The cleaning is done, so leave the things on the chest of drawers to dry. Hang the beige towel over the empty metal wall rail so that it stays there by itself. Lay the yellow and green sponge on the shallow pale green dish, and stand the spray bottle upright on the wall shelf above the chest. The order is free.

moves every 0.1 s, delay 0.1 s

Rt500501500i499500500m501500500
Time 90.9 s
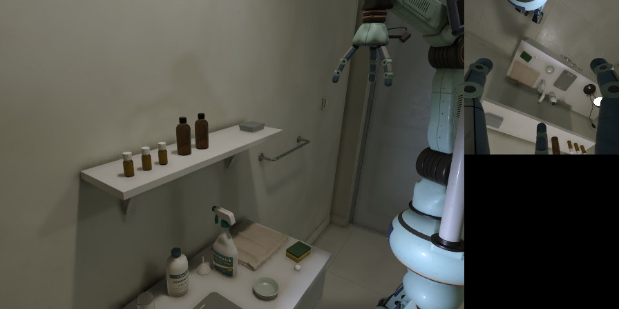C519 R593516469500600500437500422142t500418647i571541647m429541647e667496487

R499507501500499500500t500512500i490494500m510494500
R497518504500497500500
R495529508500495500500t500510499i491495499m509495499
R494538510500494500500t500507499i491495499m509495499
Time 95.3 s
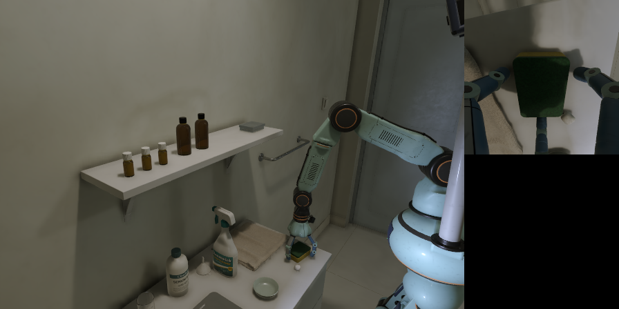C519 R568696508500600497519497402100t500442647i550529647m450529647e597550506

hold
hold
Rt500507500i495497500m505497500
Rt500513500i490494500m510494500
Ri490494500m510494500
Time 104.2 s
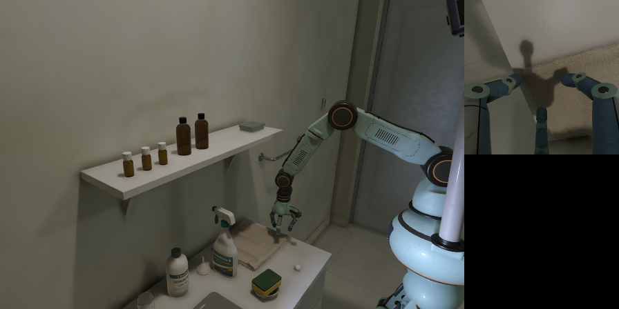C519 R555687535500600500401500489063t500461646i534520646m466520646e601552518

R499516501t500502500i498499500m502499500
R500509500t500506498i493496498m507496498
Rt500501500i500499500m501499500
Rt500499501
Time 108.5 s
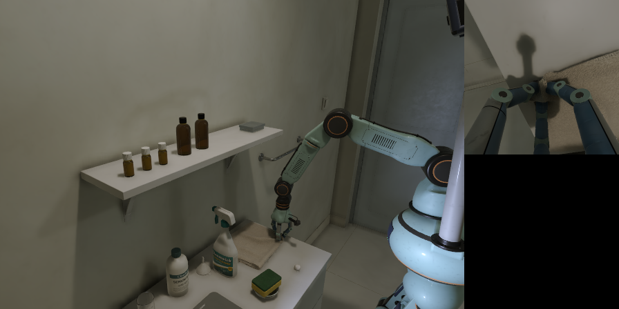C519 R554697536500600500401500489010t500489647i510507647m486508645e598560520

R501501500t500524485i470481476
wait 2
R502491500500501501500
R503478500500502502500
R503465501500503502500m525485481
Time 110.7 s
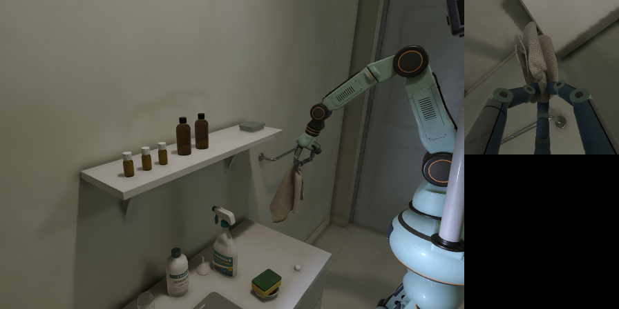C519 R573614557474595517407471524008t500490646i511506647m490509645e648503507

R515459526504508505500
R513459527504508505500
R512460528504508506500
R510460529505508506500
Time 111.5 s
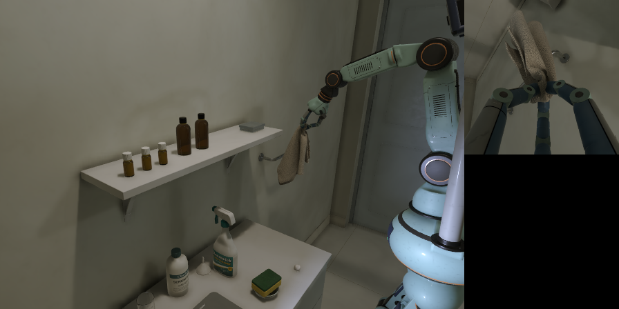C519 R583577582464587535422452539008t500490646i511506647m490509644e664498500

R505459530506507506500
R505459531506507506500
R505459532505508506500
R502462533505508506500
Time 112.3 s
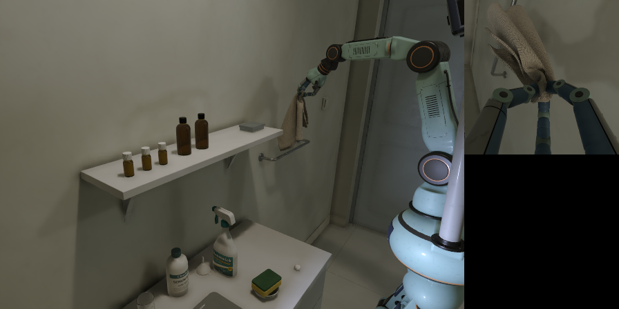C519 R583543614460573555441433545008t500491646i512506647m491510644e661500508

R475500533502501502500
R479503525
R485503517
R492501509
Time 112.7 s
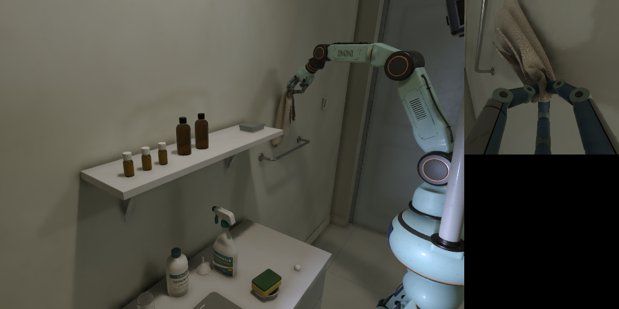C519 R573543628459572557443432546008t500491646i512506647m491510644e651507522

hold
R500499500501500501500
hold
hold
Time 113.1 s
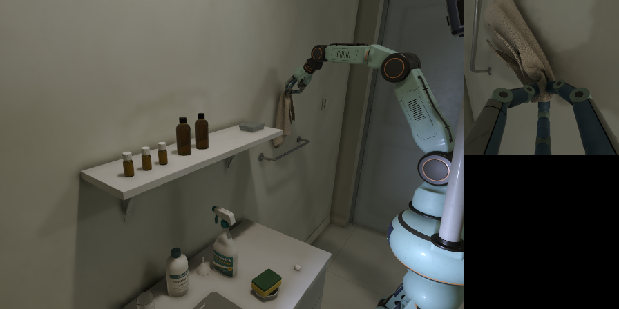C519 R572543629459571557443431545007t500491646i512506647m491510644e649509524

hold
hold
hold
hold
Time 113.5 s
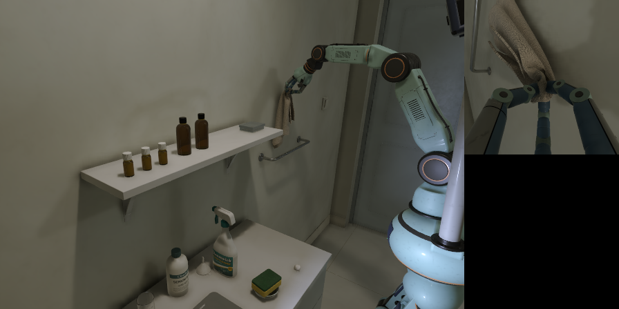C519 R572543629459571557443431545007t500491646i512506647m491510644e650509524

hold
hold
hold
hold
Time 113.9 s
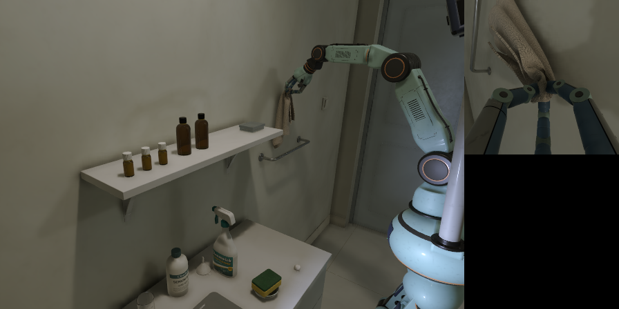C519 R572543629459571557443431545007t500491646i512506647m491510644e650509524

hold
hold
hold
hold
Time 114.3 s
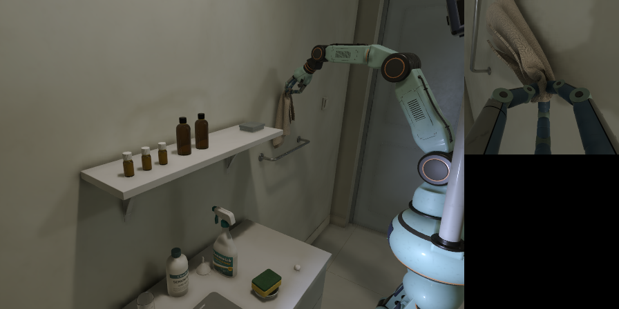C519 R572543629459571557443431545007t500491646i512506647m491510644e650509524

hold
hold
hold
R499510502
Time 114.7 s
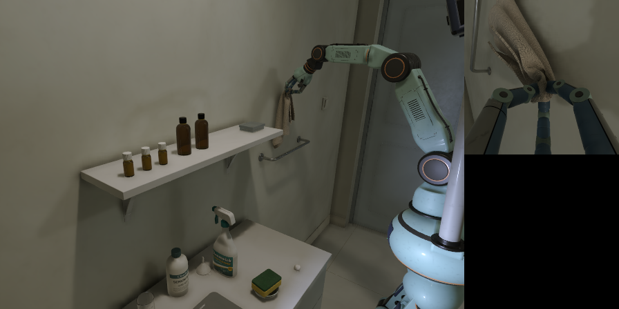C519 R572543629459571557443431545007t500491646i512506647m491510644e650509524

R497522505500501501500
R496533507
R496540508501500501500
R499546506
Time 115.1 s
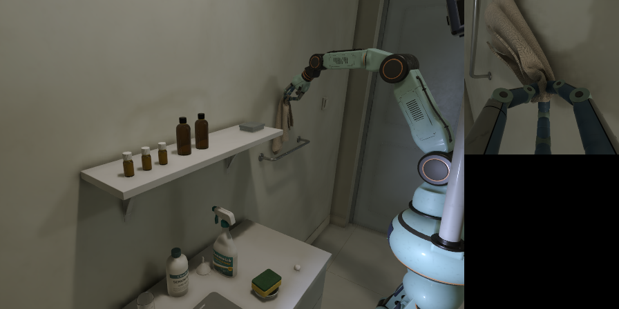C519 R571554632459571557444431545008t500491646i512506647m491510644e649510525

R501549504501501500500
R502549503
R502550502
R503550502
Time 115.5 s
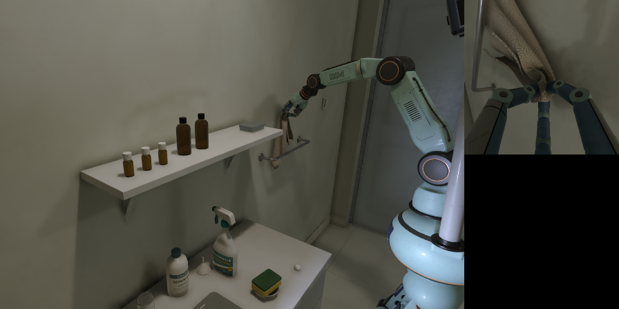C519 R571576633459570558444430545008t500491646i512506647m491510644e647512528

R505549501
R512541494
R520529487501501499500
R525517481
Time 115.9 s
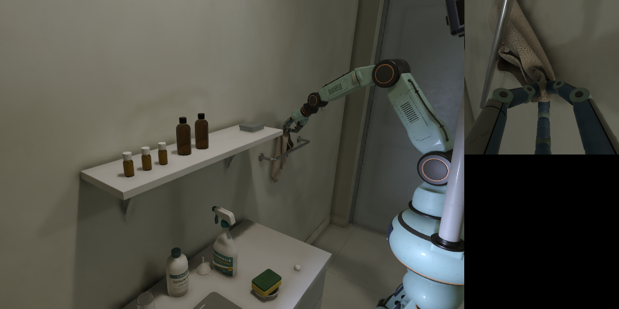C519 R575596632459570559444430545008t500491646i512506647m491510644e646514531

R527510478500501499500
R528510478500501499500
R526514479501502500500
R524517481
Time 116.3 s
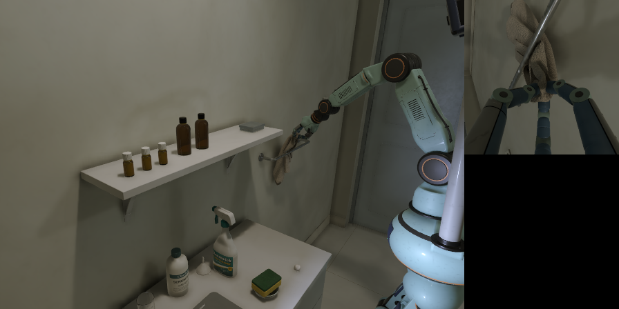C519 R585600624461570560444430545008t500491646i512506647m491510644e651509525

R524521483501501499500
R522524485501501500500
R519527486501501501500
R514530489503501502500
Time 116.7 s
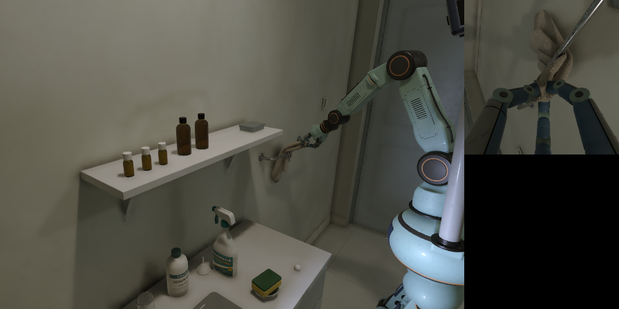C519 R596611615461568562445429544007t500491646i512506647m491510644e653507523

R509533493504502503500
R505537497505502505500
R501536500506501506500
R497535502507501508500
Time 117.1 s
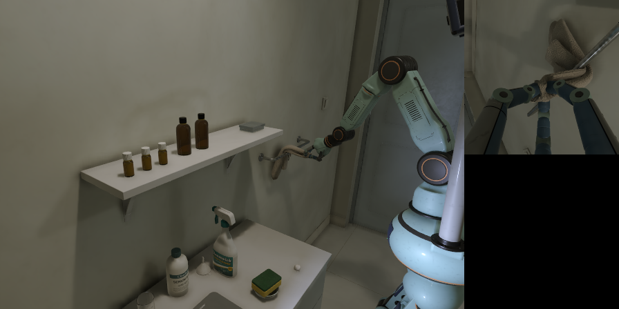C519 R600626613459562567450423540007t500491646i512506647m491510644e650512529

R494532505508502509500
R491528507509501509500
R490525508509500510500
R489522508508501510500
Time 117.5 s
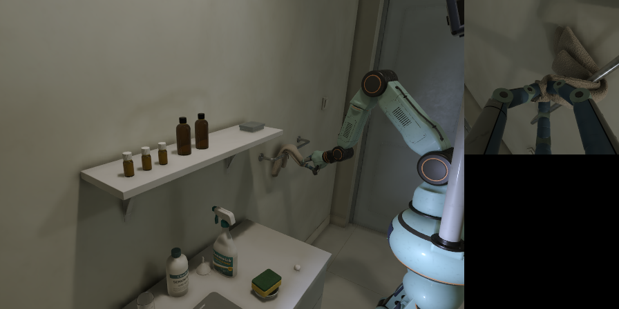C519 R597639615453547574461413531007t500491645i512506647m491510644e642525542

R488519509508501510500
R490515508507500508500
R492511506506500506500
R496505503
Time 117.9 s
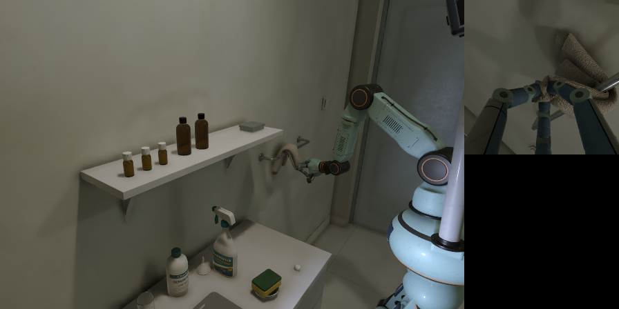C519 R592646619448533579473406522007t500492645i512506647m491510644e635539551

hold
R500500500500500501500
hold
hold
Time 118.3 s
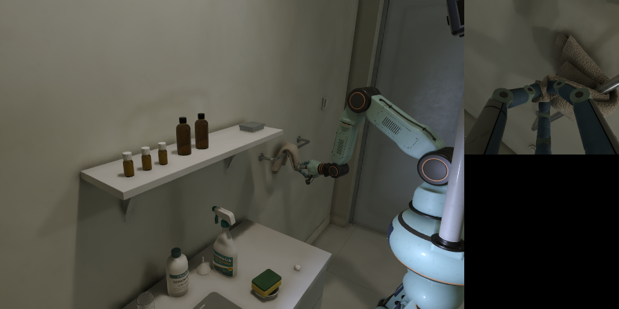C519 R591647619447531579475405520007t500492645i512506648m491510644e634542552

Rt500521487
Rt500512492i478488484m513487489
Rt500493499i498499495m497497498
Rt500480501i512507499m484504502
Rt500479501i514509499m483505502
Rt500482502i515510501m484506503
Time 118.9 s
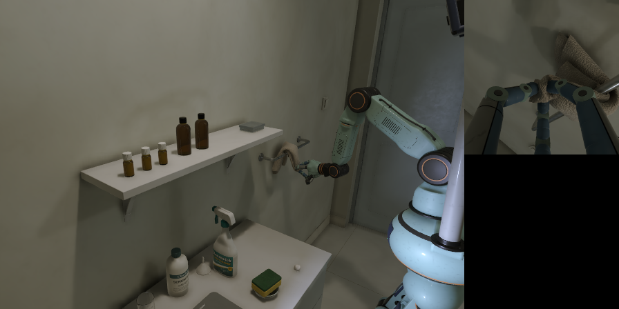C519 R591646619447530579476405520018t500483645i515508646m486510644e634542552

Rt500494501i507505501m493503501
Rt500500501i502501500m499501500
Rt500503500i499499500
hold
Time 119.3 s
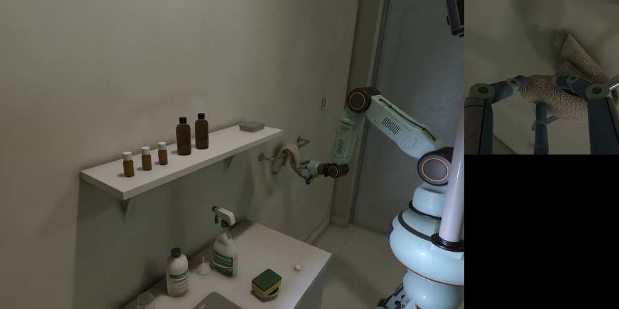C519 R591647619447530579476405520047t500468647i527516647m473515647e634542552

hold
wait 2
R506497491t500492500i507504500m493504500
R513493481t500489500i509506500m491505500
R516489471i508505500
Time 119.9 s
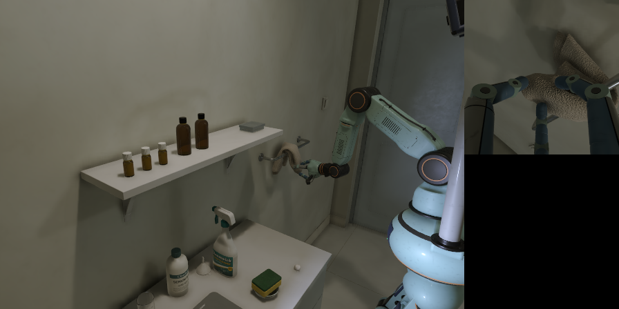C519 R592646618447531579476405520047t500468647i527516647m473516646e634541552

R515488463500500501500
R506490456498500504500m498501500
R495492452496499507500
R485495451496499508500
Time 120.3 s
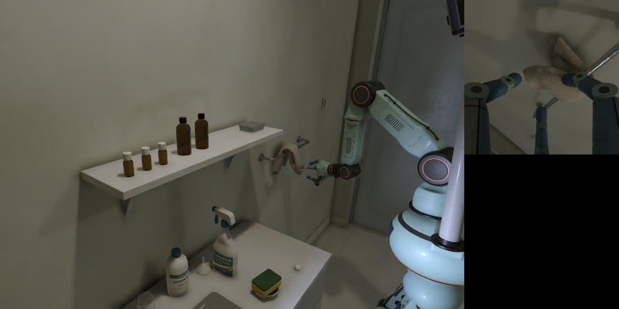C519 R598642605447530579477405521065t500459647i535520647m465520646e634535547

R477498454495499509500
R473499454494499510500
R474498455495499510500
R474499454495499510500
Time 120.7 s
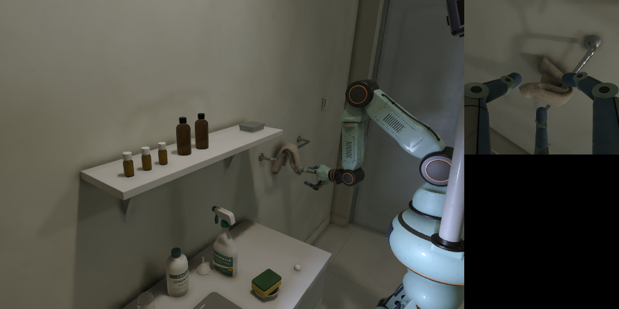C519 R590640583442529576489405528066t500459647i535521647m465520646e623534536

R474499454495499510500
R474498454495499510500
R474498455494499509500
R474499455494499509500
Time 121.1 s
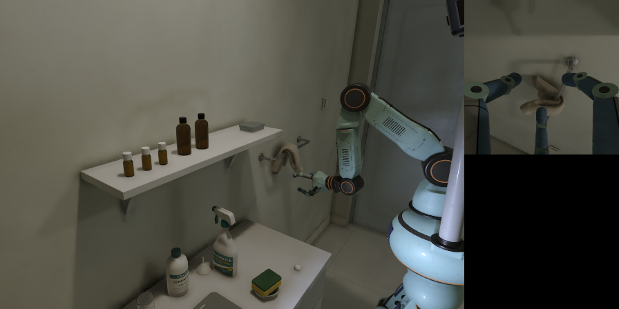C519 R579639563437526573503407536066t500459647i535521647m465520646e611536520

R474499454494499510500
R474498454495499510500
R474498455495499509500
R474498454494499509500
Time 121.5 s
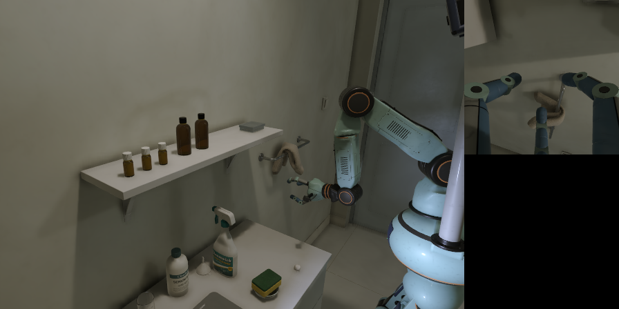C519 R566638540432522570517412545066t500459647i535521647m465520646e603537501

R475498455494499510500
R474499455494499510500
R473499454494499510500
R474498454495499509500
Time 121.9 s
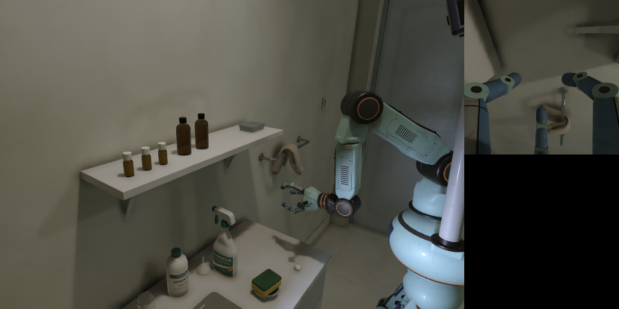C519 R554637520428518567529420553066t500459647i535521647m465520646e601538482

R474498454495499509500
R475499455494499509500
R474498454494499510500
R474498454494499510500
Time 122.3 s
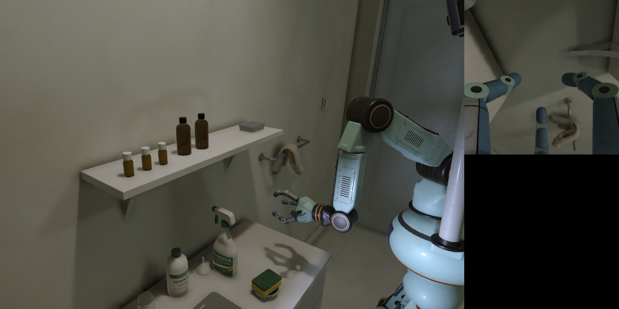C519 R543636499425513565539430559066t500459647i535521647m465520646e601542467

R474498455495499509500
R474499455495498509500
R474499456495498509500
R471499462495499508500
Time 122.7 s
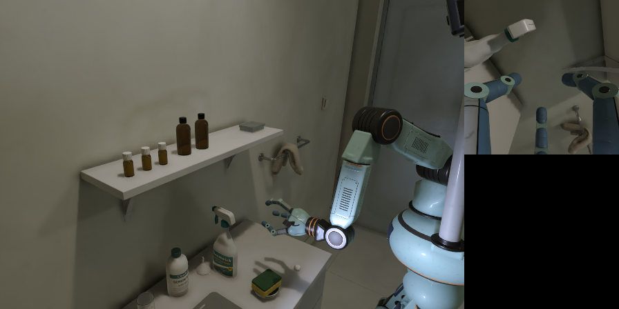C519 R531635479423507564548441565066t500459647i535521647m465520646e601547455

R469499472496499506500
R472500484
R478500492
R488500498
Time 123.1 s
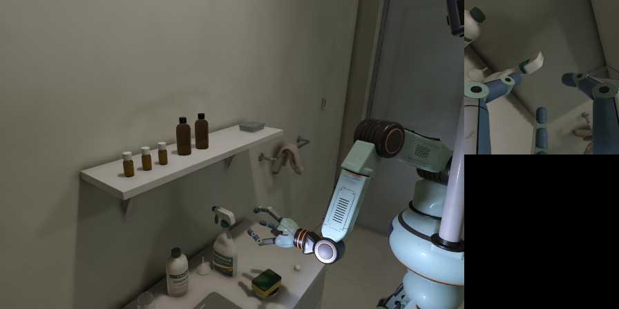C519 R519635466422504563553450568066t500459647i535521647m465520646e600555449

hold
hold
hold
R493500506t500505500i496497500m504498500
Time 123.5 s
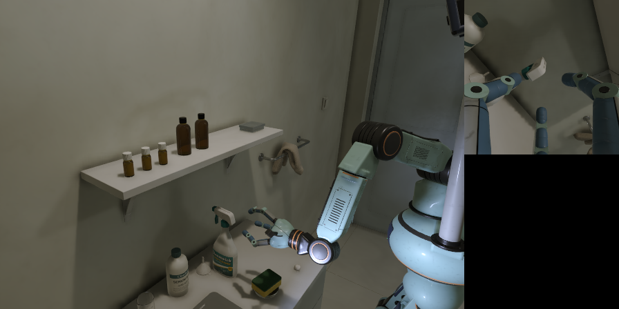C519 R516635465422504563553450569066t500459647i535521647m465520646e600556449

R485501512500500501500
R480501517t500505500i496497500m504498500
R477501519500499500500t500503499i496498499m504498499
R475501521t500508498i491495498m509495498
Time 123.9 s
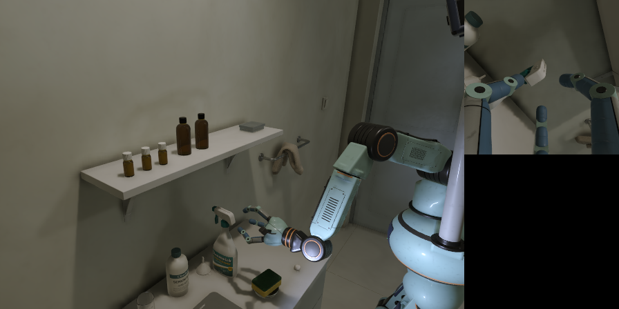C519 R510635470422503563553450568057t500464647i532518647m468519646e597558452

R475501521t500501500i499500500m501499500
R476501520t500498501
R477501519
R481501516
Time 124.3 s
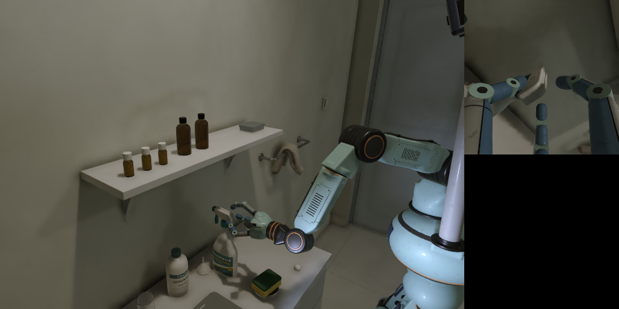C519 R499636479422503562553450569050t500467646i528516646m472516646e594562459

R486501511
R493500506
R498500502
R500500500
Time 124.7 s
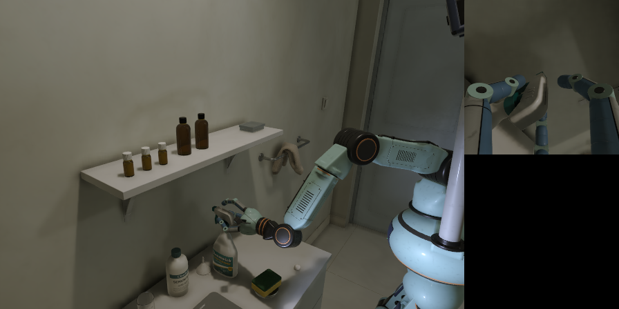C519 R492636484422503562552450569053t500465647i530517646m470517646e592565463

hold
Rt500506500i495497500m505498500
Rt500513500i490494500m510495500
R500500500500500501500t500513500i490494500m510494500
Rt500513500i490494500m510494500
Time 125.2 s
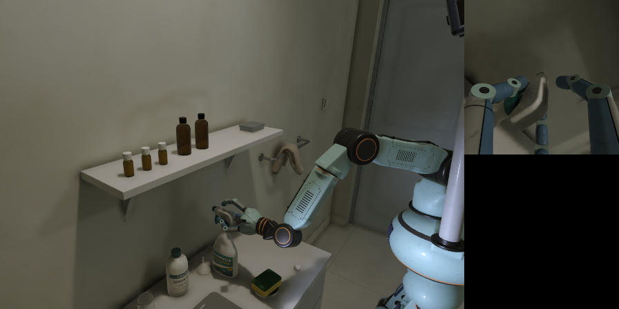C519 R492636484422503562552450569043t500471647i526515647m474515646e592564463

Rt500511500i490494500m510494500
Rt500503499i498499499m502499499
Rt500510494i489494493m513492492
Rt500518488i481489485m523485483
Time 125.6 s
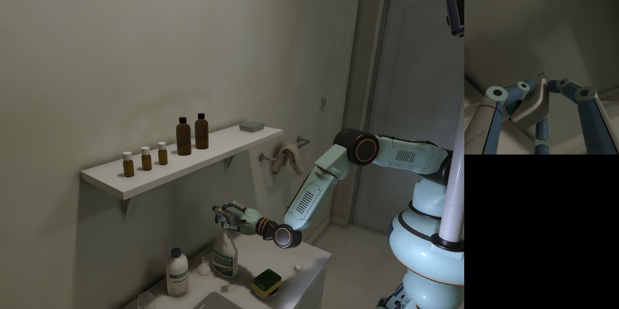C519 R492636484422503562553450569023t500481648i515509647m481512648e592565463

Rt500522487i478487484m526483481
Ri481489487
Rt500521488i482490488
Rm525483482
Rm525482482
R501499500
R502494499500500499500
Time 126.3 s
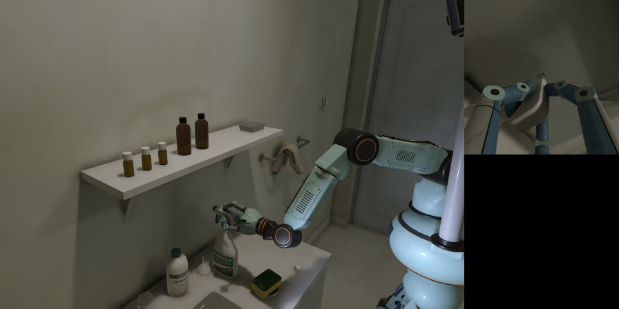C519 R492636484422503562553450569017t500482646i510506642m483511645e592565463

R503489498
R505482496
R508477494i485492490
R511469491
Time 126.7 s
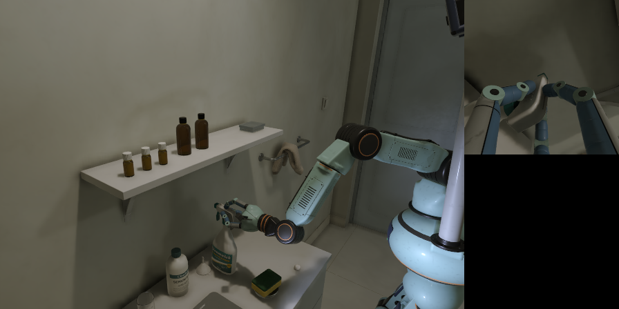C519 R494631483422504562552450569016t500481646i508505641m482510645e593561463

R514465488
R517461485
R519458482
R521455480i487493491m526482481
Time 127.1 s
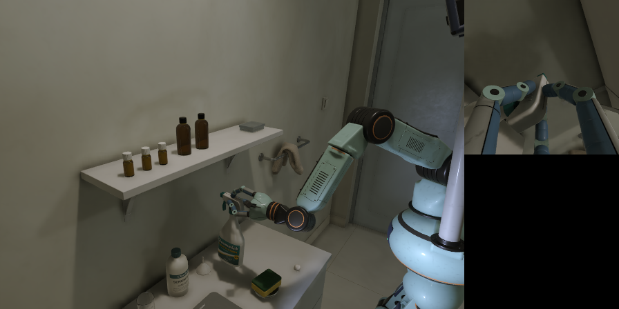C519 R500616477421504562552450569016t500482646i508505641m482510645e599547461

R522453479
R521453480
R519452481
R516451483
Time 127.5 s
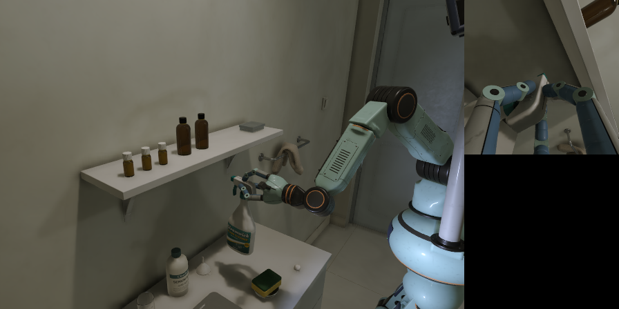C519 R510596468421504562552450569016t500481646i508505641m482510645e610532458

R513450485
R509448488
R506447492t499522487i487494492m525481481
R503446494
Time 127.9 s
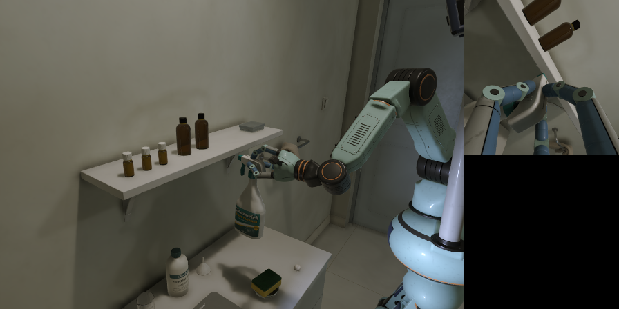C519 R515574462422504562552450569016t500481646i508505641m482510645e622520459

R501444495
R499445496
R499444497
R499445498
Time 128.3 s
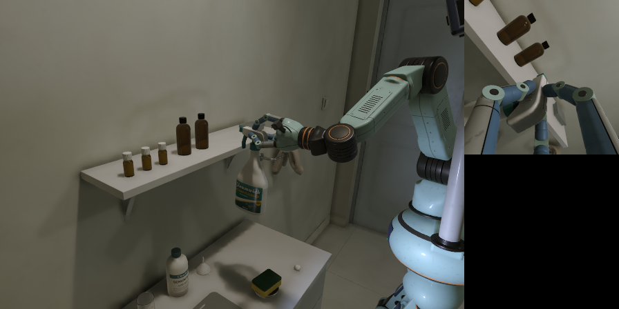C519 R515550460422504562552450569016t500481645i508505641m482510645e631512463

R498443498t499522488i488494493m526481480
R498444497
R499445498t499523487i489494493m526480480
R498445501501499501500
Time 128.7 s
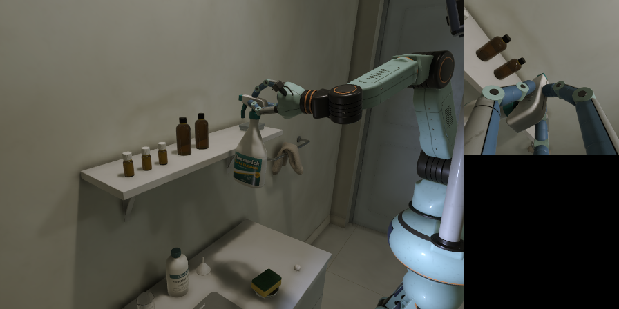C519 R514526459422504562552450569016t500481645i508505642m482509645e636509465

R497447505
R495451512
R493458519
R491467526
